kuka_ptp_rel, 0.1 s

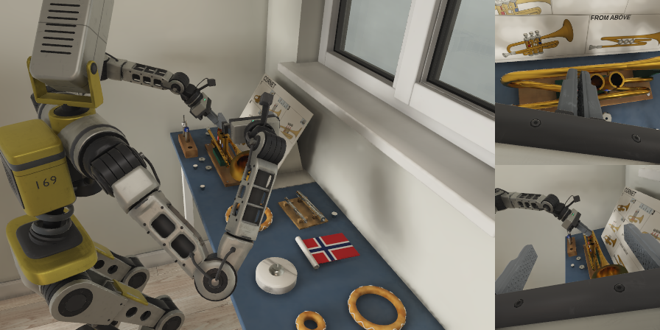R joints 19 48 18 123 -66 67 -29, 398 -206 348, 42 91 -7, 91 -42 2, 110. L joints 96 48 -103 98 -98 39 17, 575 140 142, 53 -42 -74, -62 -78 0, 4. Torso joints 327. Base. Camera -200 -924 763, 56 65 -52, 77 -64 2

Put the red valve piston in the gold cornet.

L: PTP_REL {A1 -0.23, A2 -0.09, A3 -0.04, A4 -0.15, A5 -0.16, A6 -0.19, A7 0.01}
L: GRIP(0.3)
